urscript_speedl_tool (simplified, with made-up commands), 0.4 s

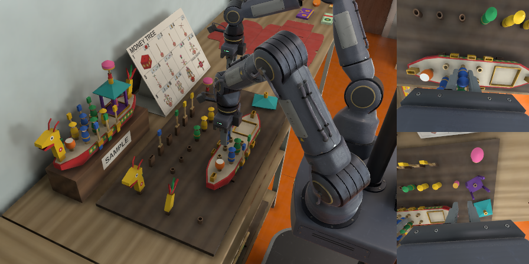R 123 770 1258, 0 100 0, 44 0 90, 22. L 92 857 971, 1 100 0, 44 0 90, 22. Base. Camera 1746, 0 65 76, 100 0 0

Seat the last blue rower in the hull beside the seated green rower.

right: speedl(in_tool([0.000, 0.000, 0.000, 0.00, 0.00, 0.00]), a=5)
right: rq_move(204)
left: speedl(in_tool([-0.002, 0.002, 0.020, 0.00, 0.00, 0.00]), a=5)
left: rq_move(212)
set_base([0.000, 0.000, 0.000])
